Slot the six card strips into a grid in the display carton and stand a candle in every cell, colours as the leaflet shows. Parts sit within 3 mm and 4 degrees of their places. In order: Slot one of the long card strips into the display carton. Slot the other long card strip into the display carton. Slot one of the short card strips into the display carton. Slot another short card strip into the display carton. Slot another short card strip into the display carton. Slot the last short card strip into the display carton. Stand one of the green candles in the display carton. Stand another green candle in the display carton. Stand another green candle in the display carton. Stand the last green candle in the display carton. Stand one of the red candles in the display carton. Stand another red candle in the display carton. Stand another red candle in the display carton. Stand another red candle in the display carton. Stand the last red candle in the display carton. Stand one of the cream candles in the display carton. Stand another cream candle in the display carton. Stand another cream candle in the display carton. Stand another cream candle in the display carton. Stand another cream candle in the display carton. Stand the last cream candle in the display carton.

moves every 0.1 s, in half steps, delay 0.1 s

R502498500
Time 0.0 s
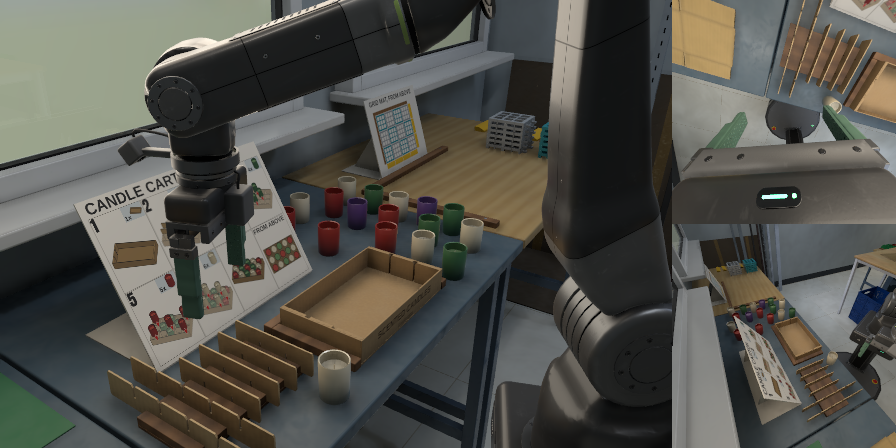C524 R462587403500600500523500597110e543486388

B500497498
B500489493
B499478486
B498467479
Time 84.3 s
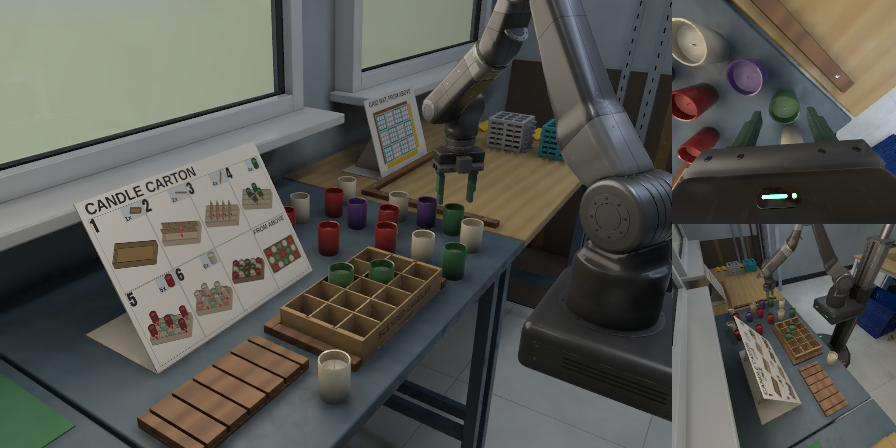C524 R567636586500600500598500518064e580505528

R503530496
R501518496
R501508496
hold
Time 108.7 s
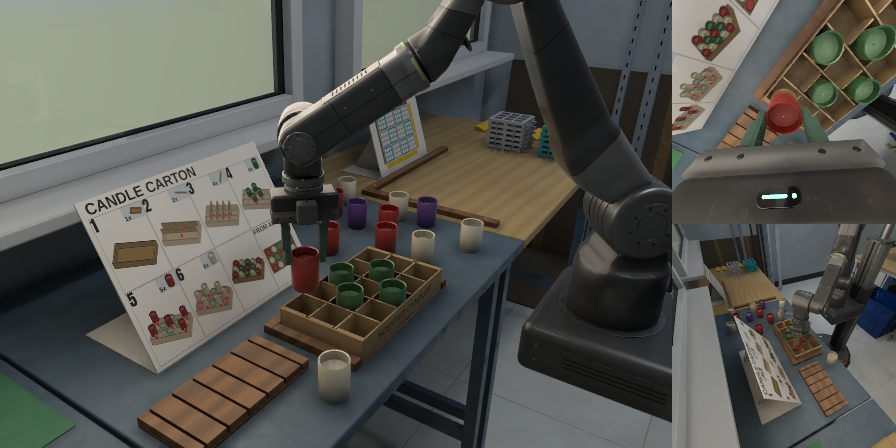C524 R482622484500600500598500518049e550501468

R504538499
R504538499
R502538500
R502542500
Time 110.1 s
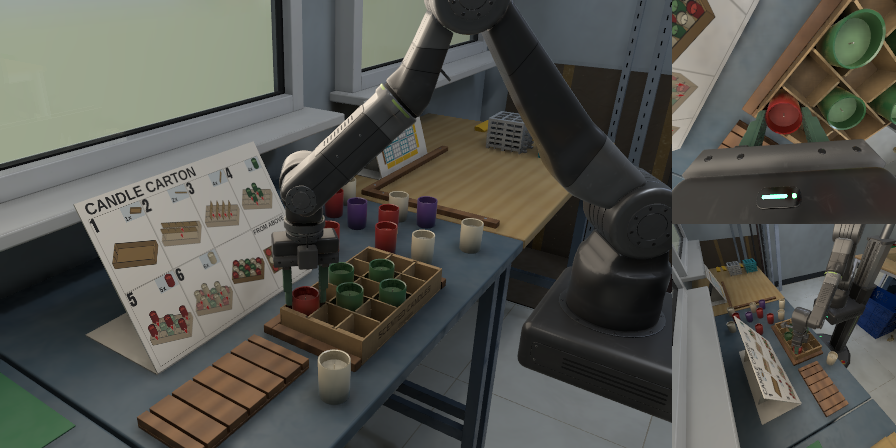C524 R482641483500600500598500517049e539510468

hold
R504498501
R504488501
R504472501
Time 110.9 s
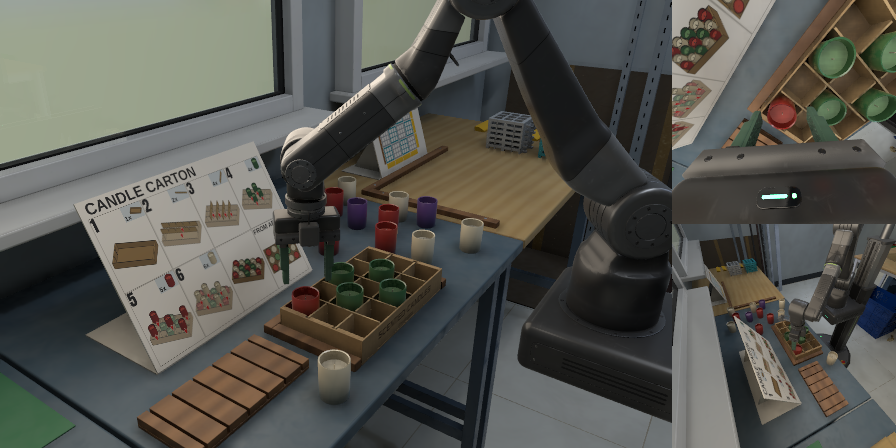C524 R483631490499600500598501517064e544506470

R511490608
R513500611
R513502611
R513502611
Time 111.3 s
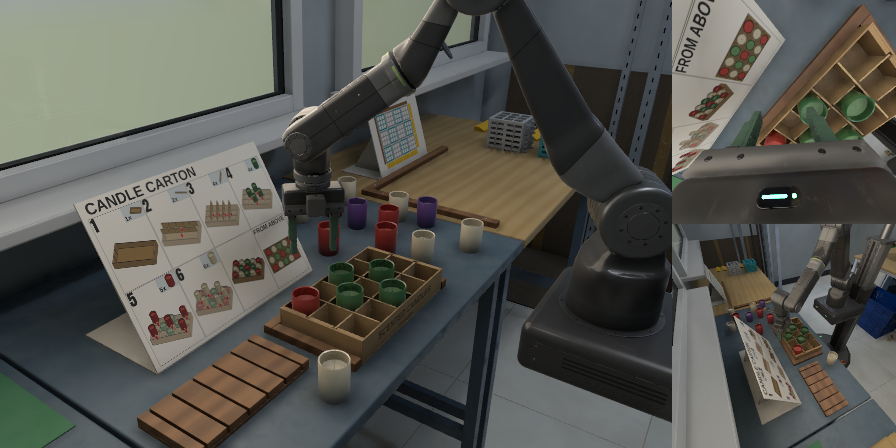C524 R485629513500600499598500517064e545506482

R513502611
R513502611502498500500
R513504611
R513502609
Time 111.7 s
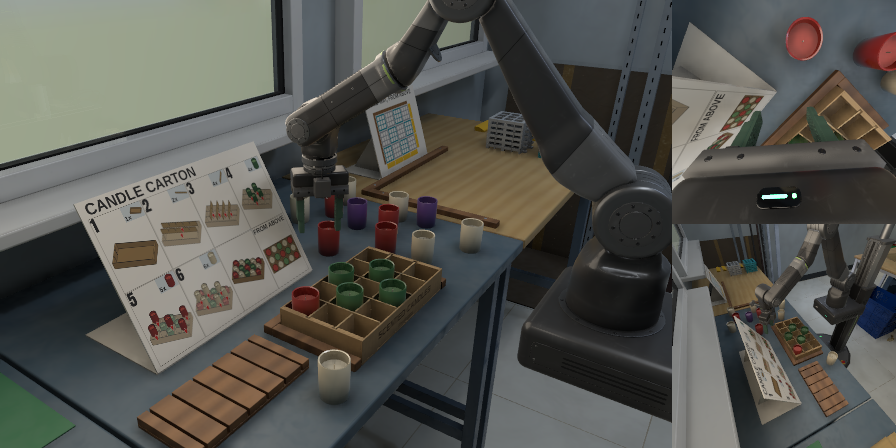C524 R488630538500600499598500518064e544509495

R513502609
R513502609
R511504610
R511502610
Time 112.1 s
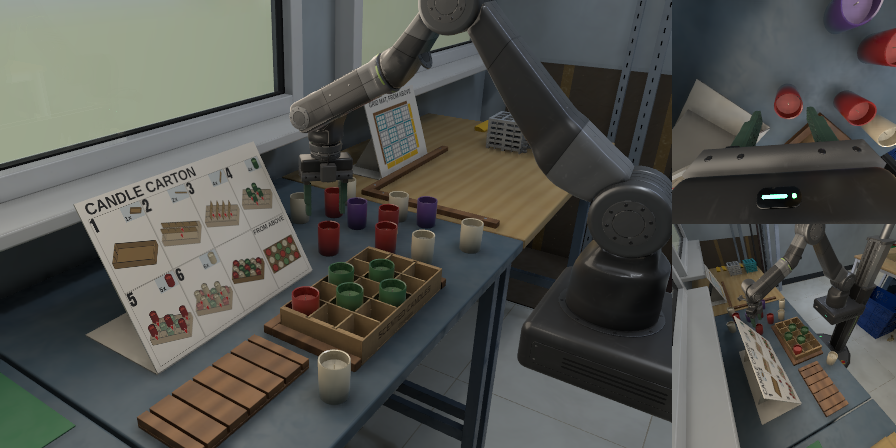C524 R490631562500600499598500518064e544516509

R513502609
R513502609
R511502608
R511502608
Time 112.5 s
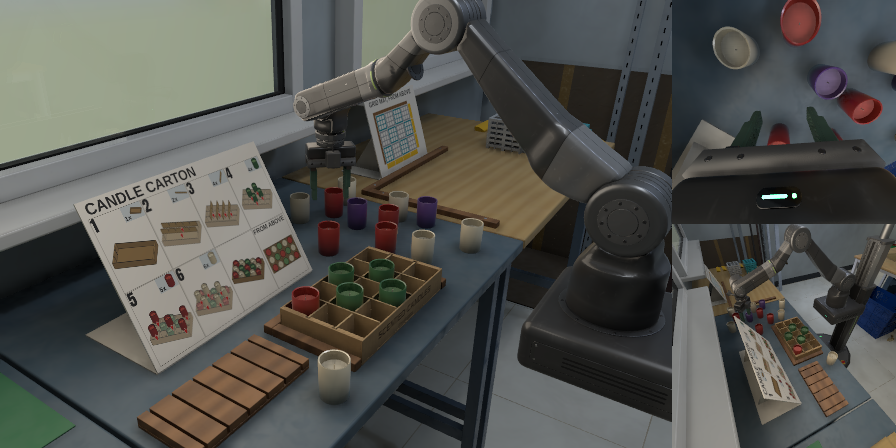C524 R493632586500600499598500518064e544525522

R510502602
R509502589
R507502567
R506500542
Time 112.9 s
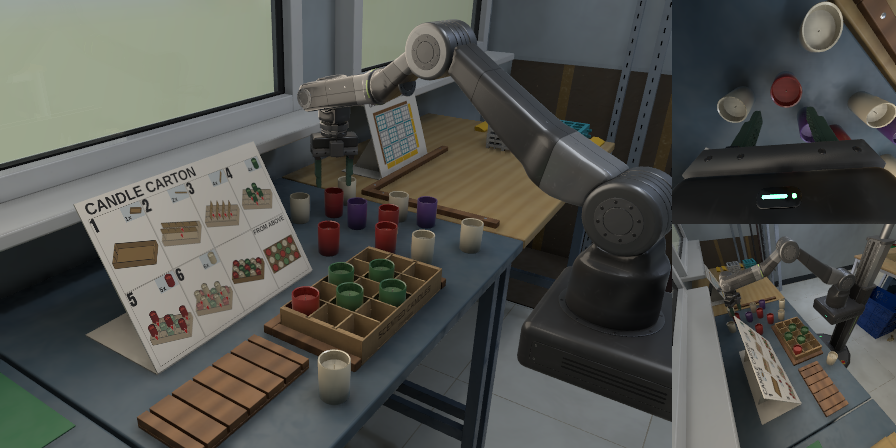C524 R495632608500600499598500518064e544539535

R504498521
hold
hold
hold
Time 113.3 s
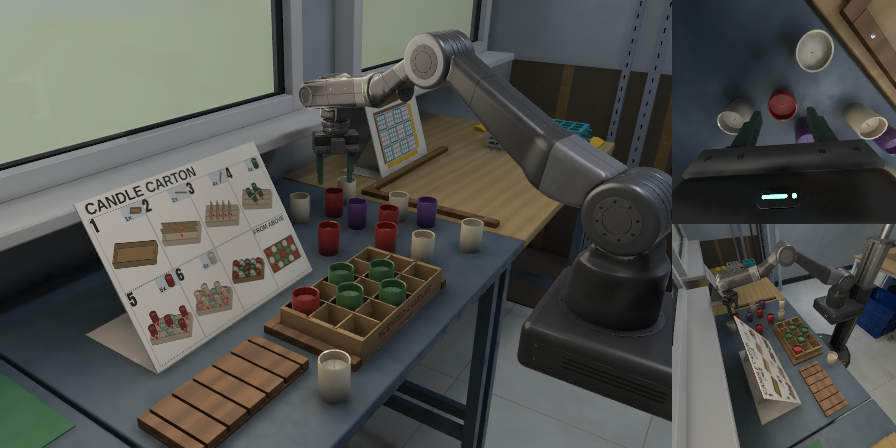C524 R495633612500600500598500518064e544543539

R500498498
hold
R498498498
hold
R499500496
hold
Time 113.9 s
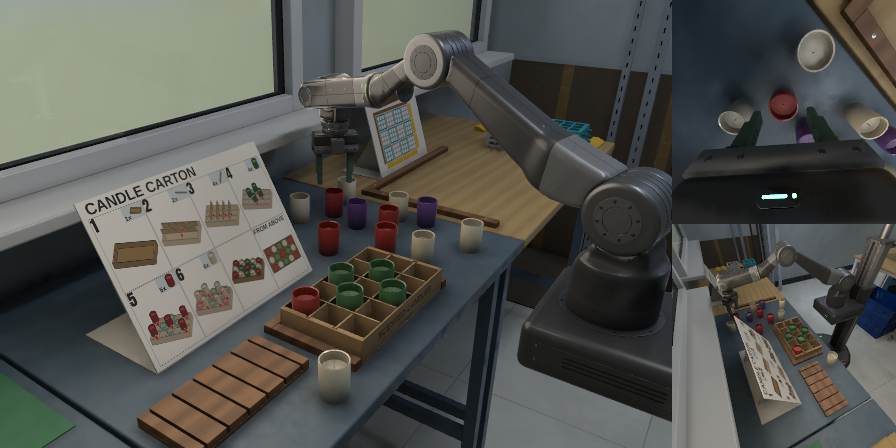C524 R495633612500600500598500518064e544544539

hold
hold
R500508498
R500520498
R500532500
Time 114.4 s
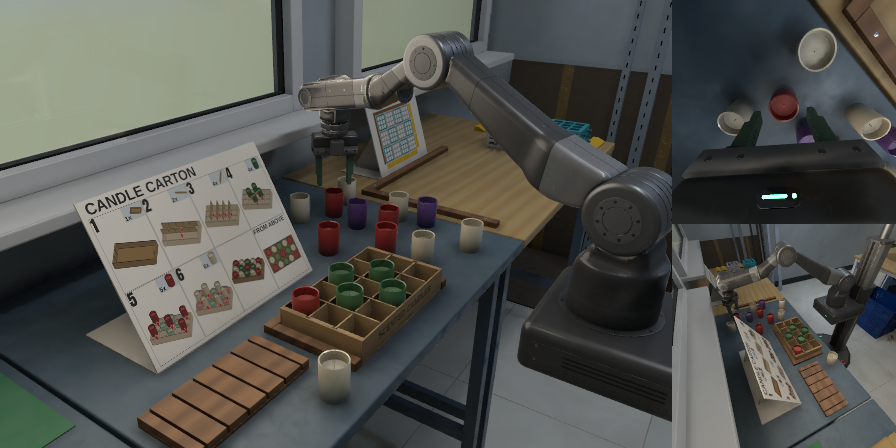C524 R495634612500600500598500518064e543544539

R500538500
R500532498
R500520498
R502506498
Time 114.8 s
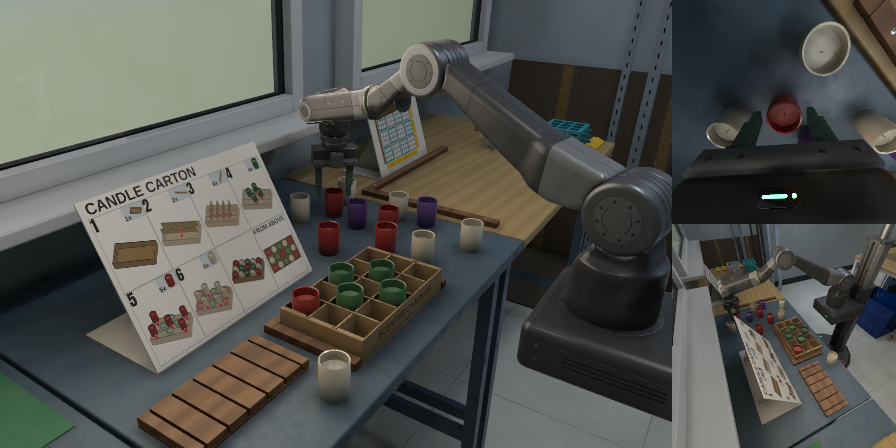C524 R494642612500600500598500518064e542548540

hold
hold
R501498496500500498476
hold
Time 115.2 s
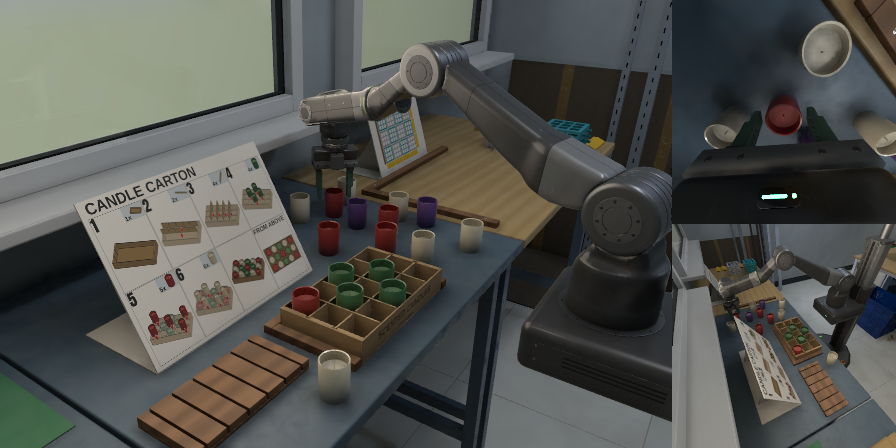C524 R495642612500600500598500518064e542548540

hold
hold
hold
hold
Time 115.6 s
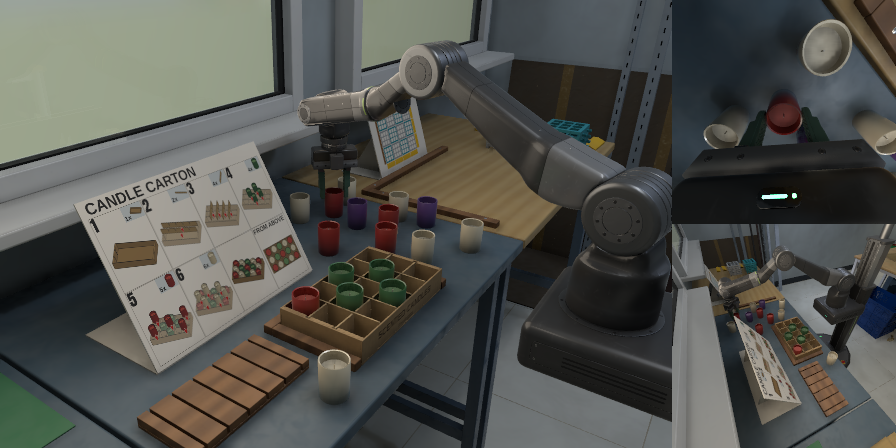C524 R495642612501600500598500518050e542548540

R500496498
R500482498
R500460498
R500426498
R504404489
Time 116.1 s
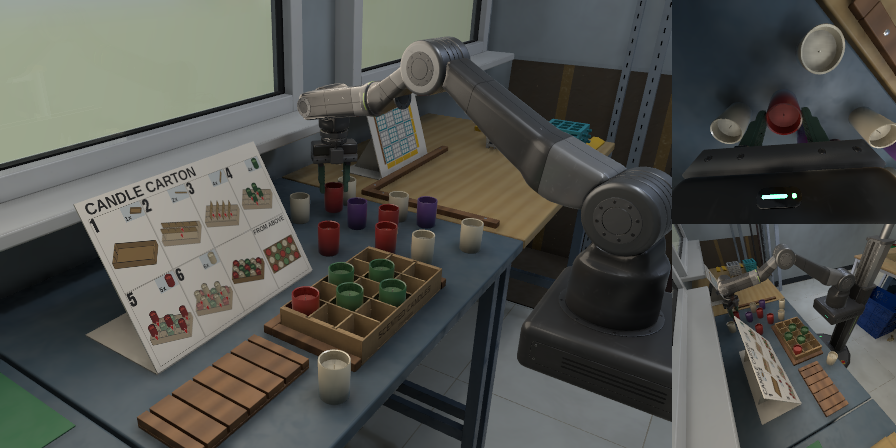C524 R494637612500600500598500518049e542547540

R510412457
R519436424
R523460403
R527480393
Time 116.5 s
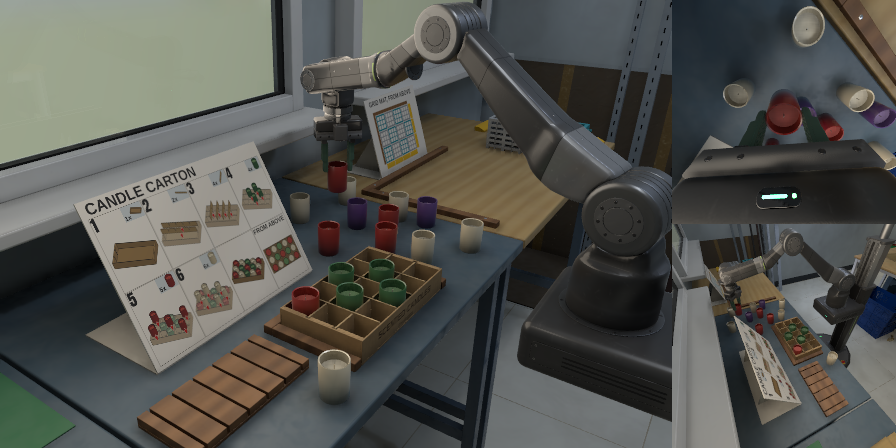C524 R497620601500600500598500518049e547531532

R528494389
R528500389
R528500389
R528500391
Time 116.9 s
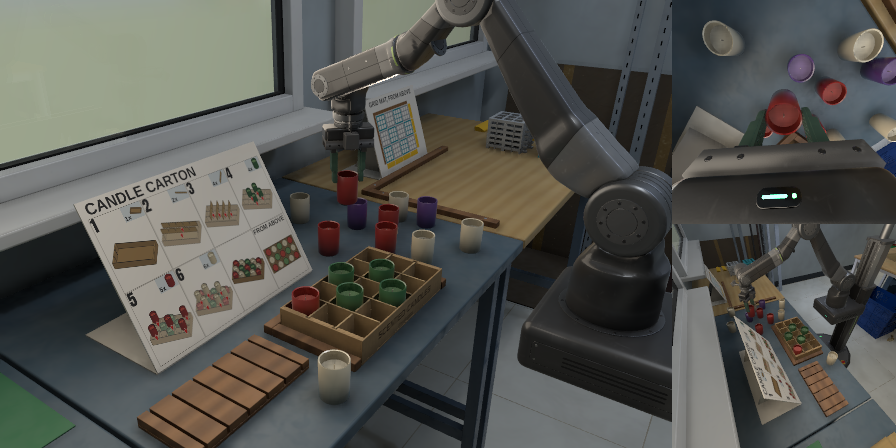C524 R504620574500600500598500518049e554510514

R528502391
R530502390
R530500390
R527500393
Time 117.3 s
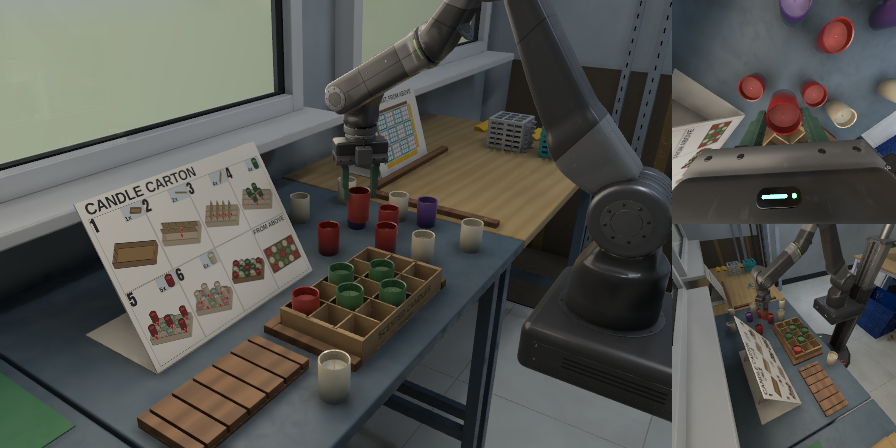C524 R509620553500600500598500518049e558503504

R525502405
R522502421
R515500444
R509498465
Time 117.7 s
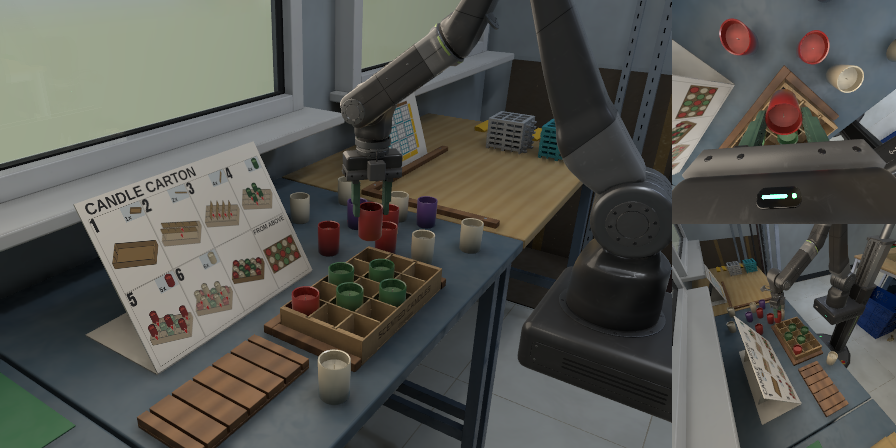C524 R514621534500600500598500518049e563496493

R505498483
hold
hold
hold
hold
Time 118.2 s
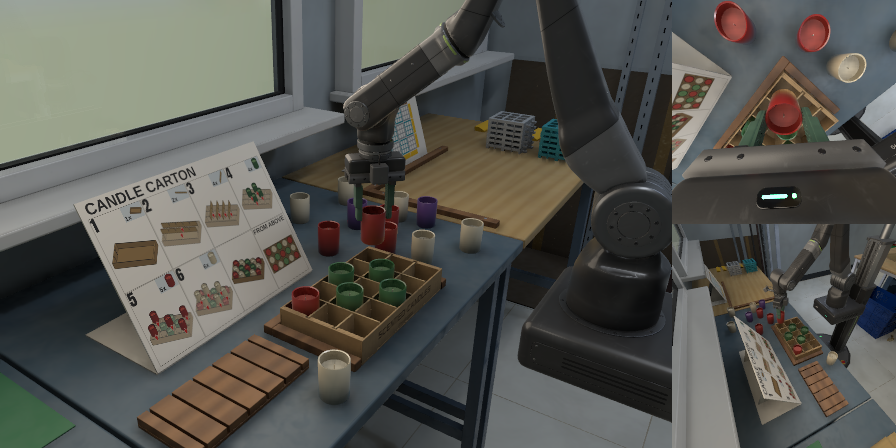C524 R515621531501600500598499518049e564495490

hold
R504498501
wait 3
R502512498
R501528496500502502500
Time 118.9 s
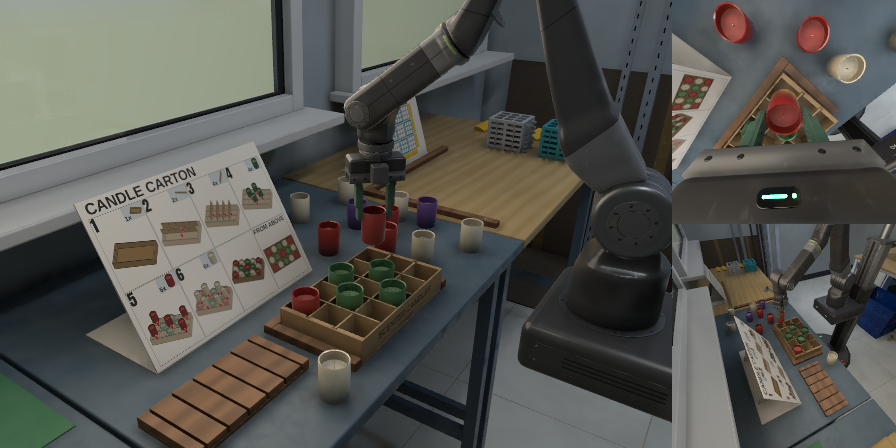C524 R515621531501600500598500518049e564495490

R501538496
R502538498
R502538500
R502538498
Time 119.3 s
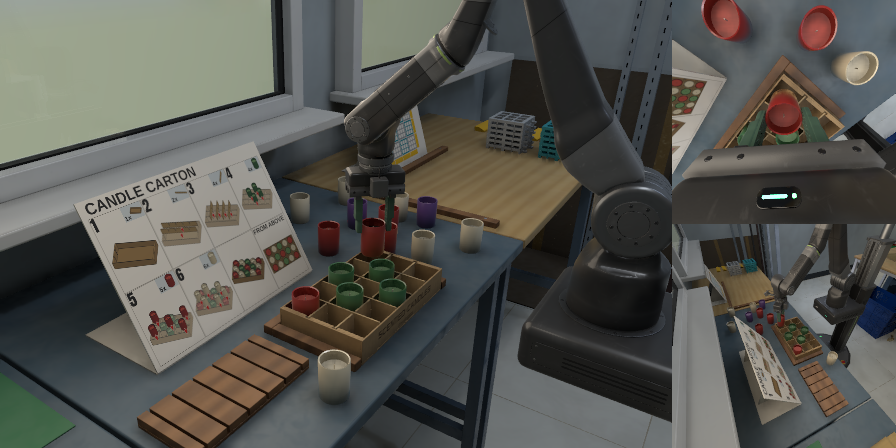C524 R515629530500600500598500517049e560498492

R502542498
R502544498
R502534500
R502522500
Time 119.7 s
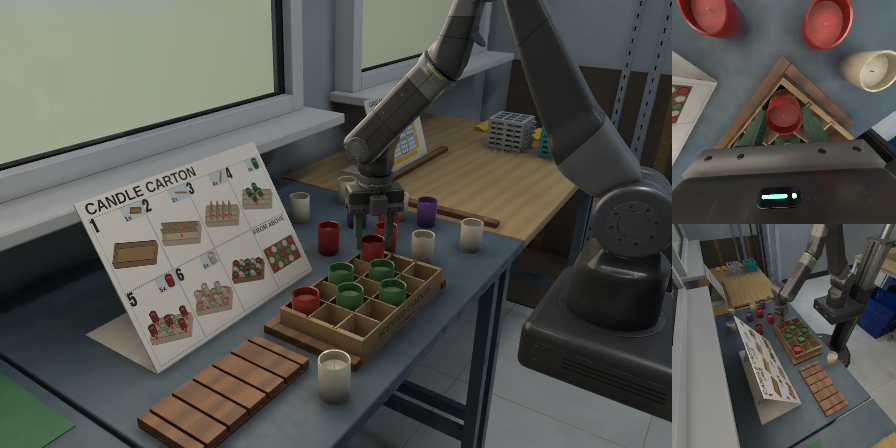C524 R515638530500600500598500517049e553503495

hold
hold
R500500498500500500515
hold
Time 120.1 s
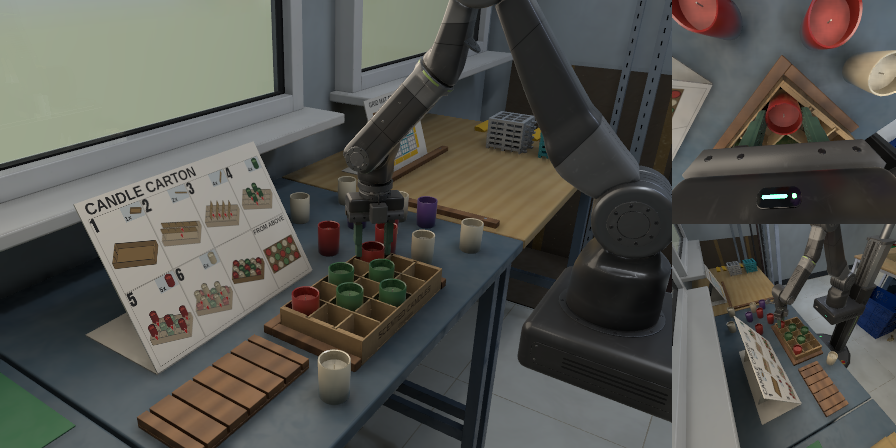C524 R515641530500600500598500517049e551504496

hold
hold
hold
R502500500
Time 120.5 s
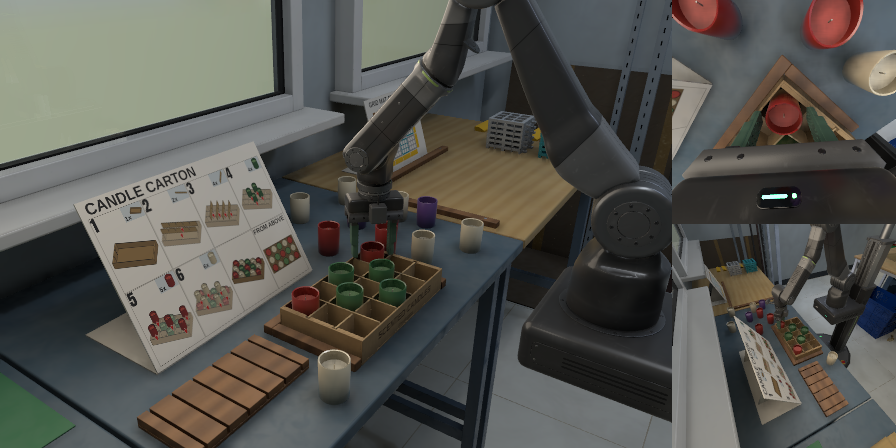C524 R515642530500600500598500517064e551505496

R502496500
R502482500
R504464503
R509448526
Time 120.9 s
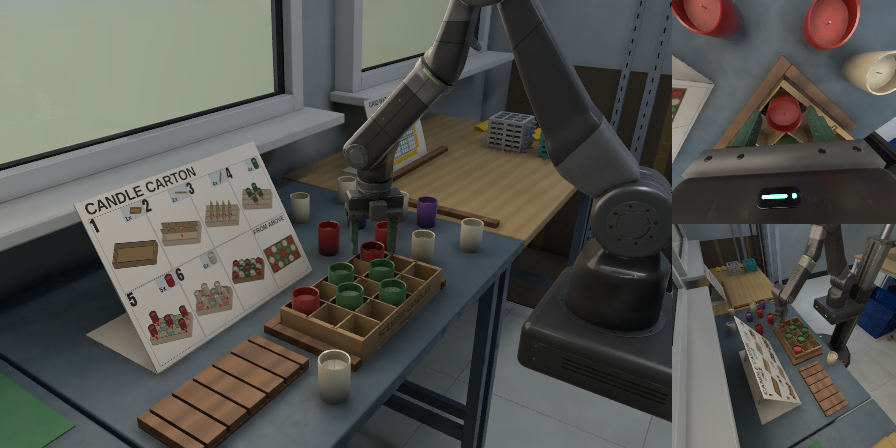C524 R515639531500600500598500517064e552504496

R515442556
R523464582
R525488599
R526502607
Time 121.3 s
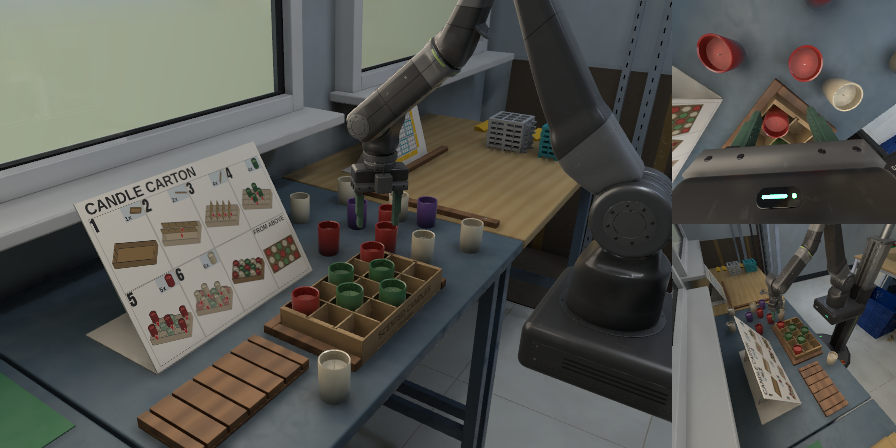C524 R518630544500600499598500517064e559500499

R526506607
R528508605
R529506603
R524506594
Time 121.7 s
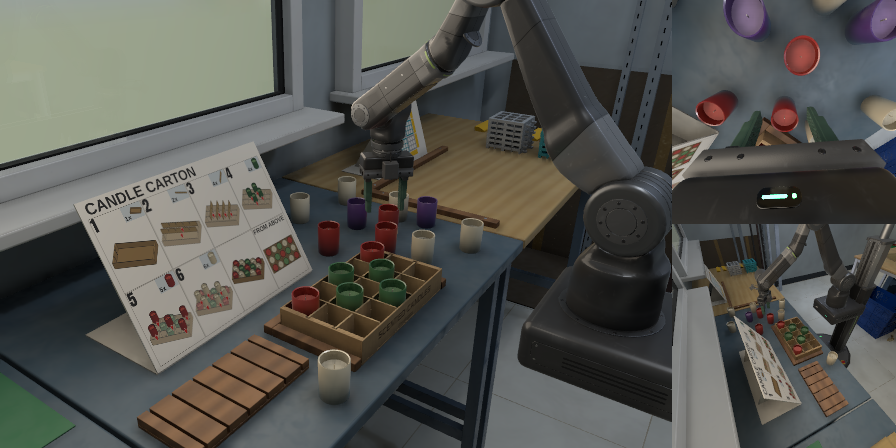C524 R524631568500600499598500517064e560506513

R519506579502500500500
R514504554
R510500531
R504498513
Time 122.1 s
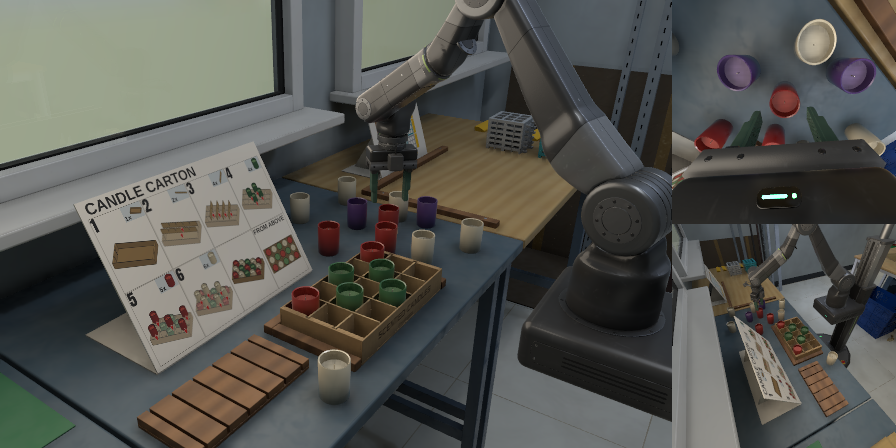C524 R528633583500600499598500517064e561511523

hold
hold
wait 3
R501498496
hold
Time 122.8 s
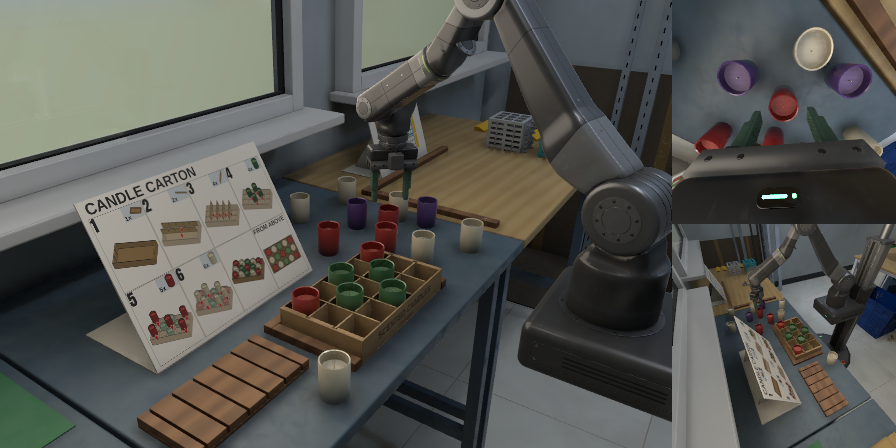C524 R528633585500600500598500517064e561512524

hold
hold
R500508498
R501520496
R501534496500498500500
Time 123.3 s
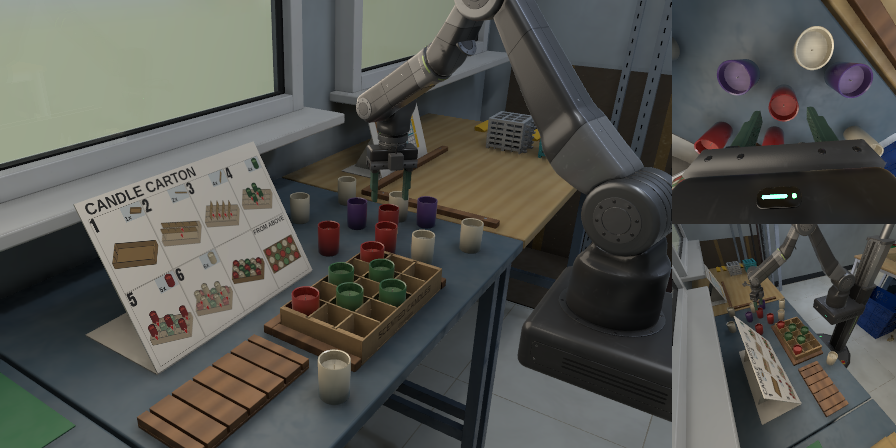C524 R528633584500600500598500517064e561512524

R500538498
R500530498
R500518498
R500508498
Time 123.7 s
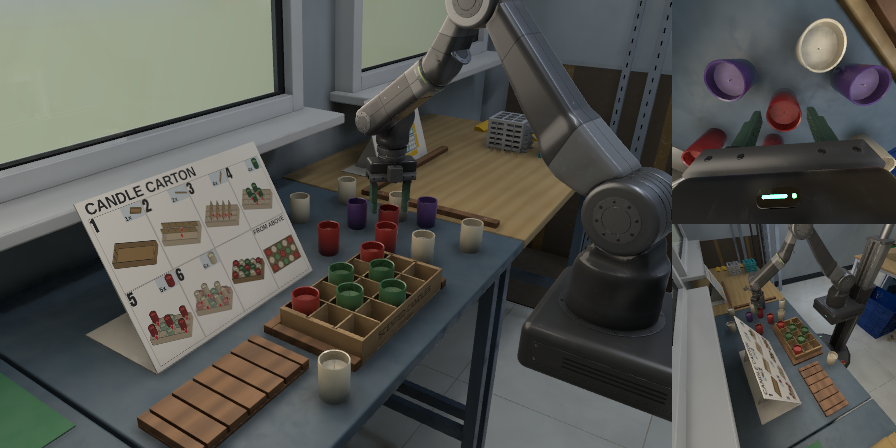C524 R528641584500600500598500518064e558516527

hold
hold
R500498498502500500476
hold
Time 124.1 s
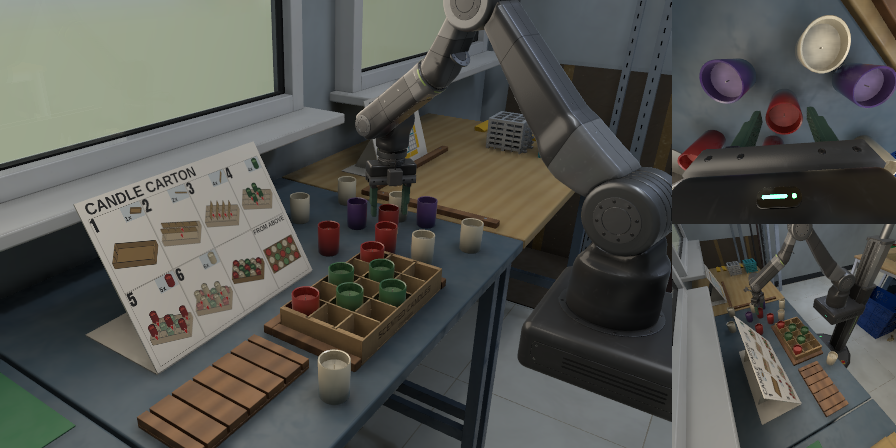C524 R528642584500600500598500518064e558516527

hold
hold
hold
hold
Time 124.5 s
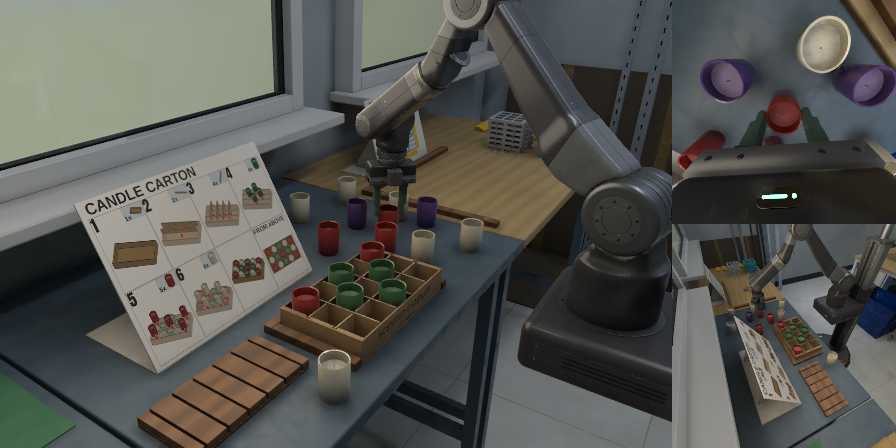C524 R528642584500600501598500518049e558516527

R502490498
R502474498
R501446496
R501416494
R505408474
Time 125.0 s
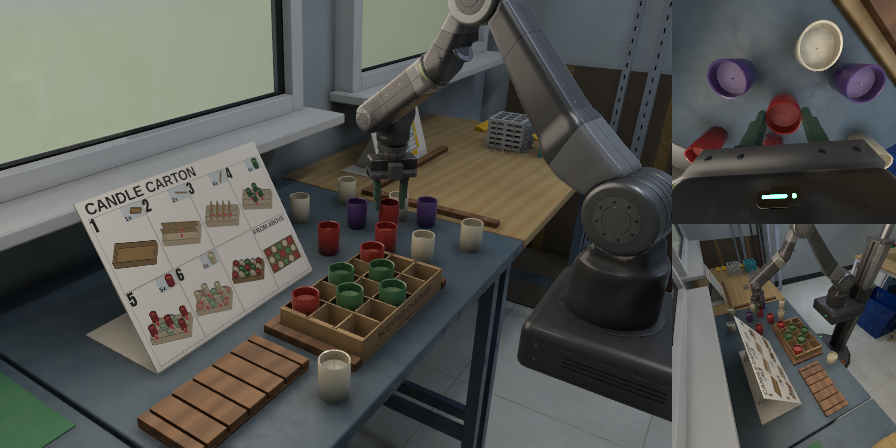C524 R528634584500600501598500518049e562510523

R510424441
R513450411
R514474397
R515490391
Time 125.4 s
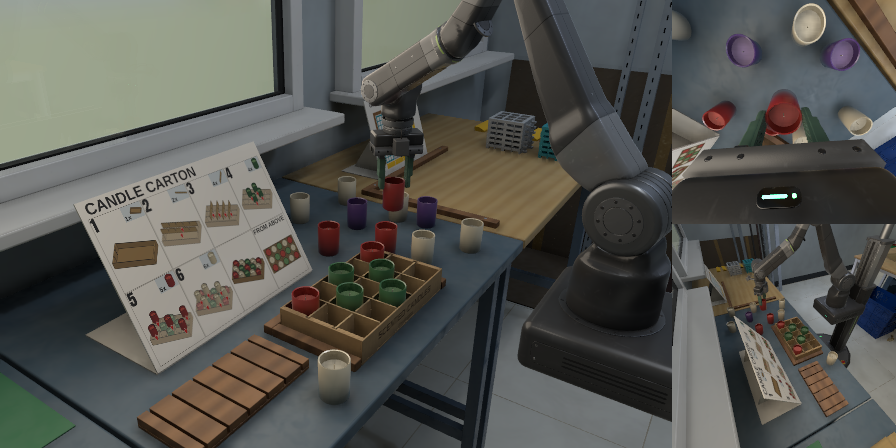C524 R529620573499600501598500518049e567501512

R518498389
R518502389498500500500
R517502391
R517502391
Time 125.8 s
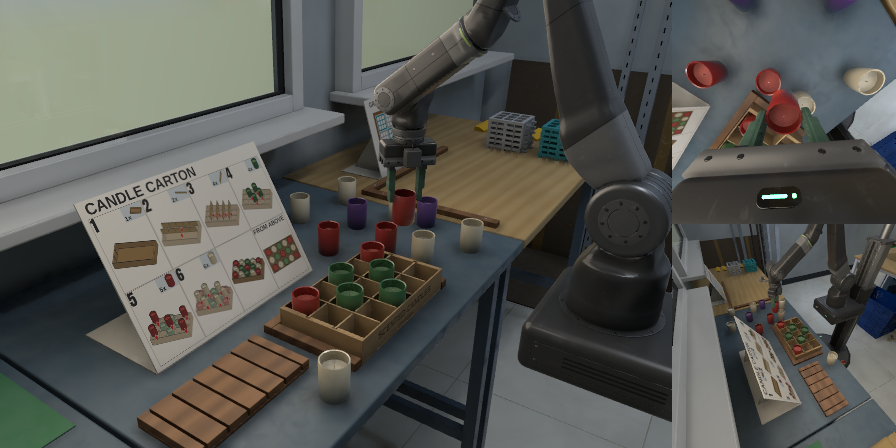C524 R533620549500600501598500518049e572494498

R520502390
R518502398
R515502411
R512502431
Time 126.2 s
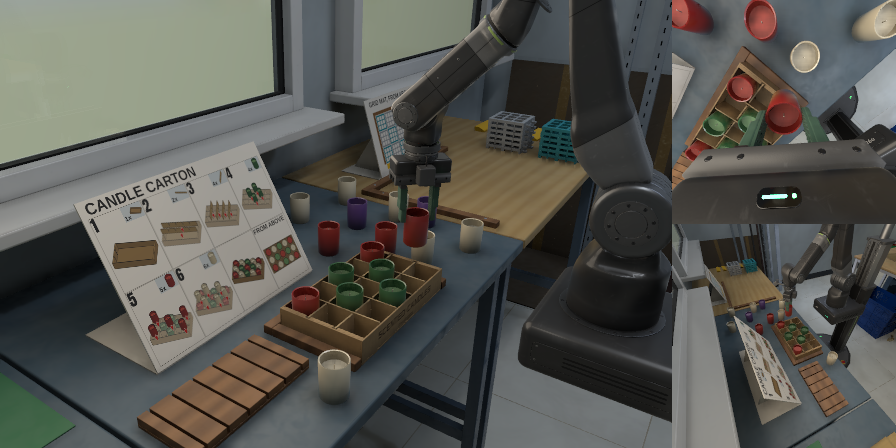C524 R537621523500600501598500518049e579488484

R507500454
R503500476
R502498492
hold
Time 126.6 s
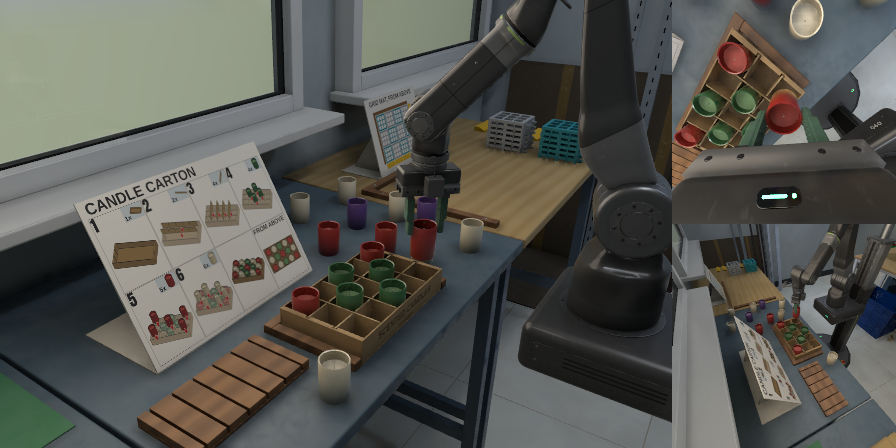C524 R538621514500600500598500518049e580487481

hold
hold
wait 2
R500500500
hold
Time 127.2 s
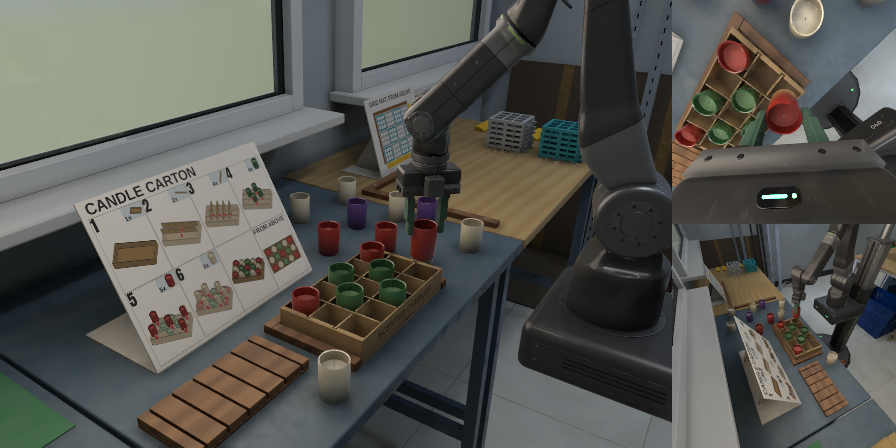C524 R538621514500600500598500518049e580487481

hold
R502498500
hold
R502500500
R500512500
R500526498
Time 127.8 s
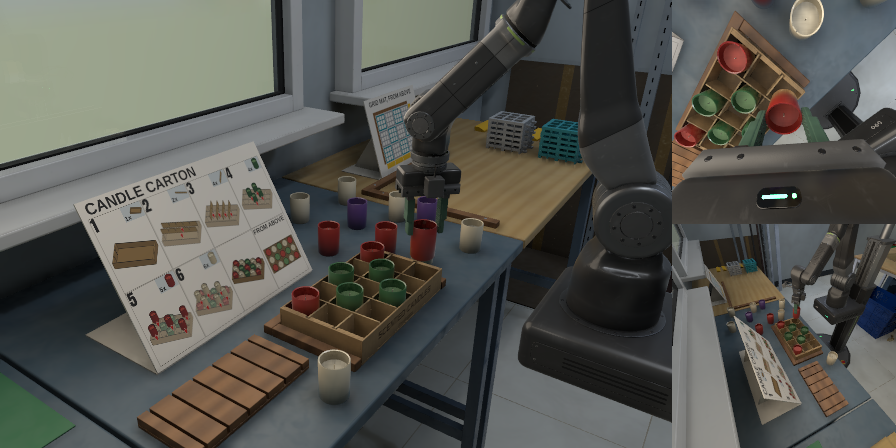C524 R538621515500600500598500518049e580487481

R502536498502502500500
R502538498
R502538498500500502500
R502538500
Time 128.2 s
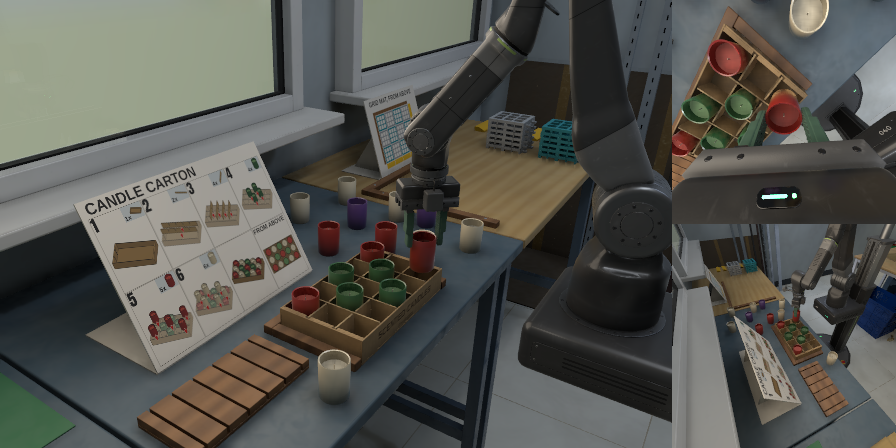C524 R538629514500600501598500517049e573490483

R502544500
R502544500
R500534498
R502520498
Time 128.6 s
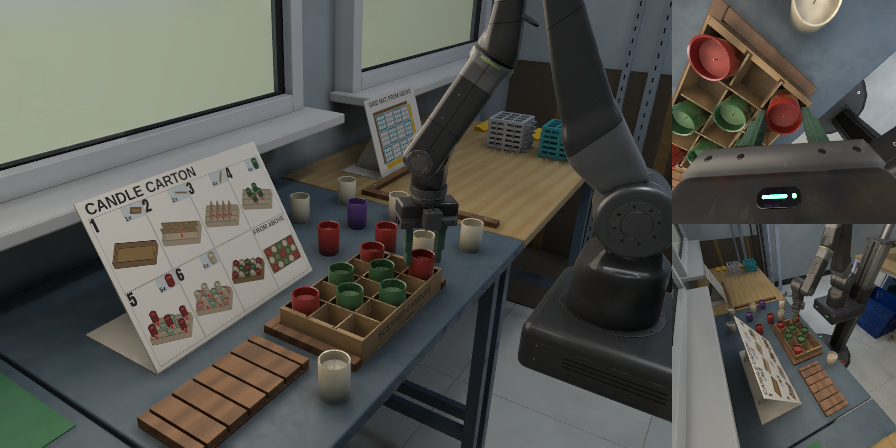C524 R538638514499600500598501518049e564495487

R502508500
hold
hold
R500500498500500500515
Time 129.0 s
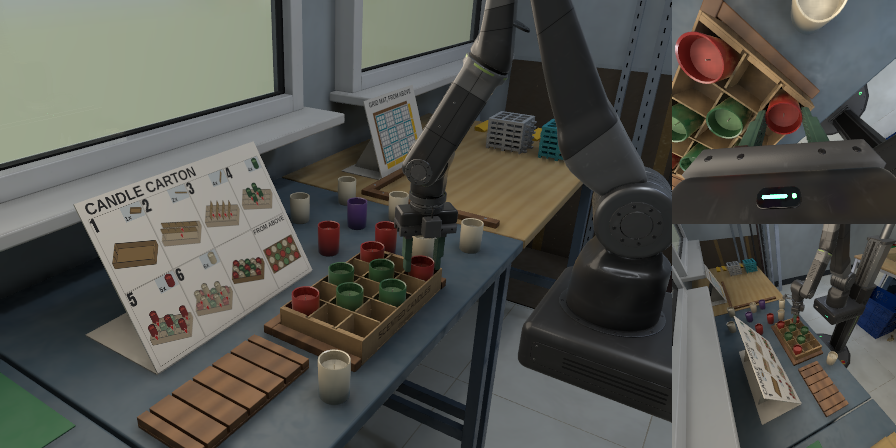C524 R538641514499600500598501518049e561496488

hold
hold
R502500500
R502498500
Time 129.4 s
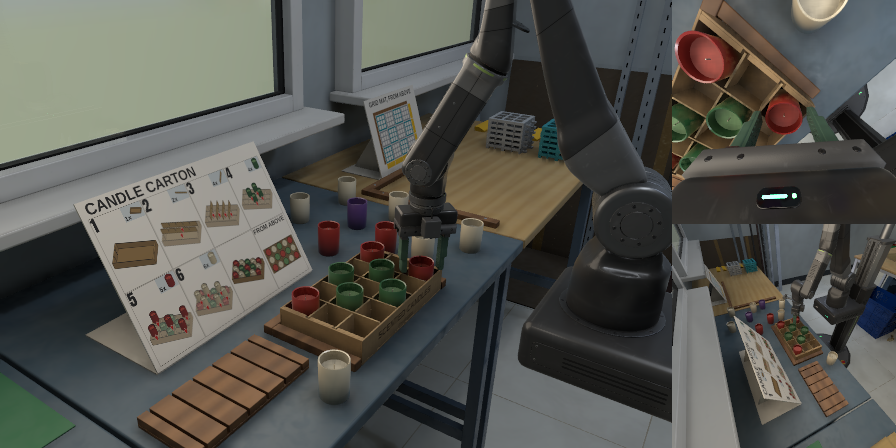C524 R538641514499600500598501518064e561496488

R502486500
R500470502
R497452518
R491444537
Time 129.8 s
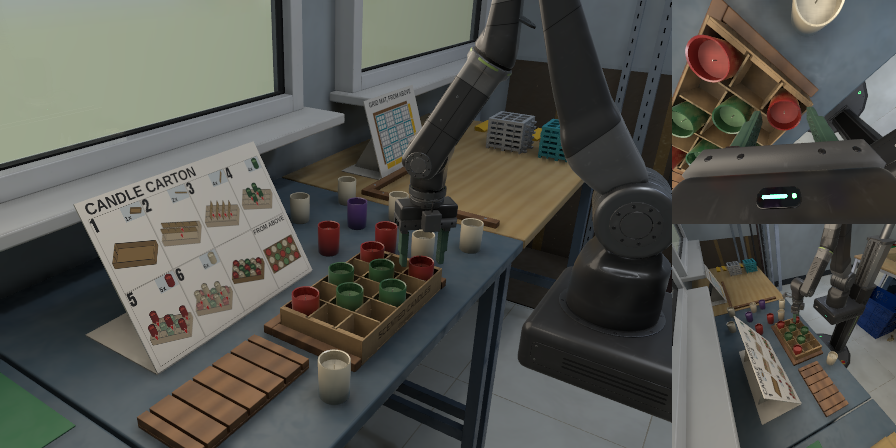C524 R538637515499600500598501518064e564495487

R481460564
R473484584
R471500594500500498500
R471506594
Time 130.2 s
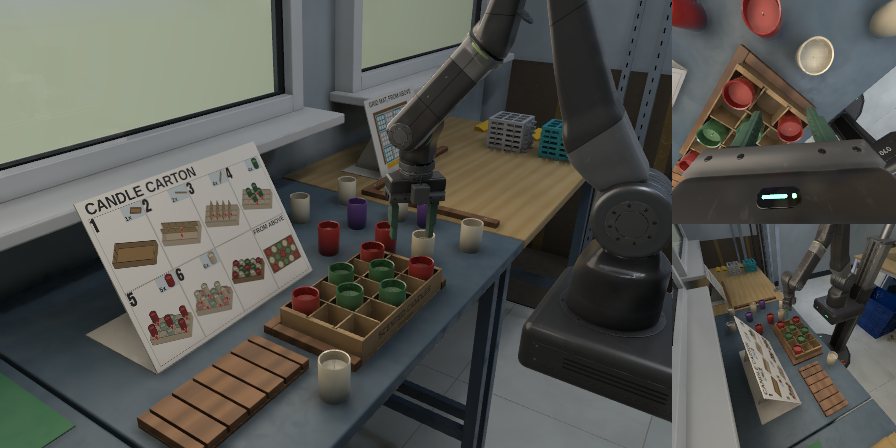C524 R533630530499600500598501518064e569493491

R472508592
R472508588
R477506577
R482504562
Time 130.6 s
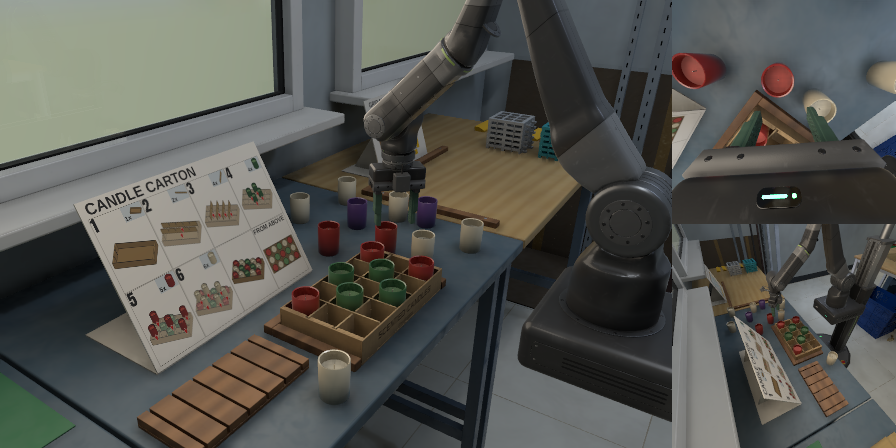C524 R527632550500600500598500518064e563500503

R488502542
R493502525500500500500
hold
R500500502
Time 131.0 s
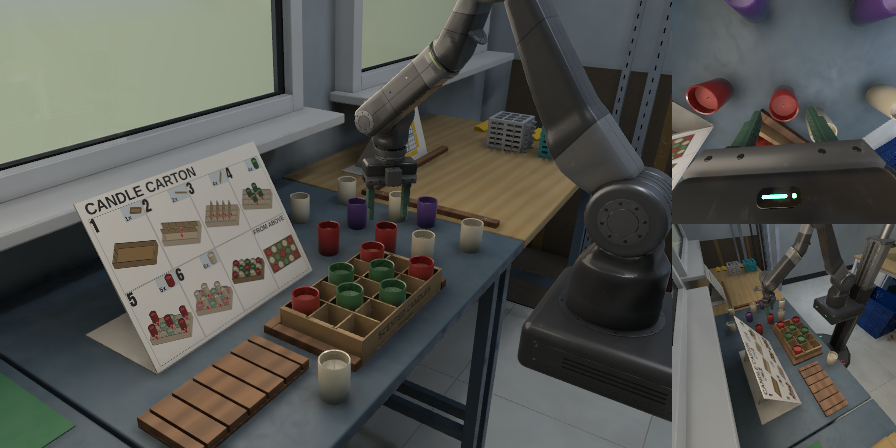C524 R524633559500600500598500518064e560504510

hold
hold
R502508498
R503520496
R500534498
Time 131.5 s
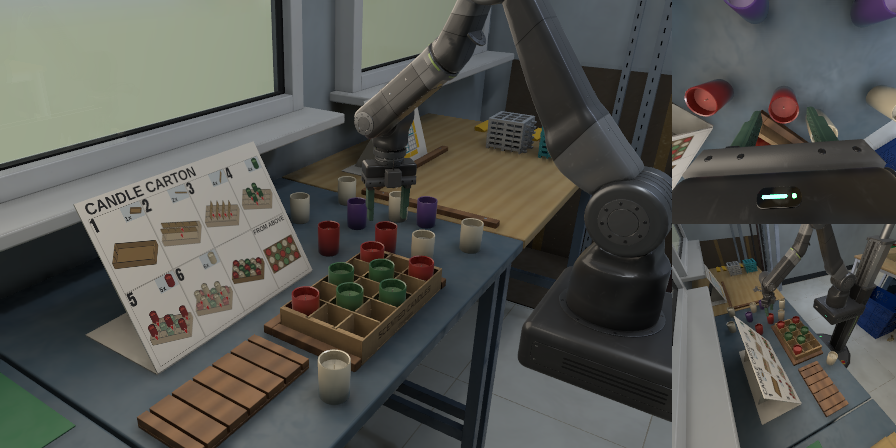C524 R524634559500600500598500518064e560504510

R500538498
R502532498
R502518498
R502508498
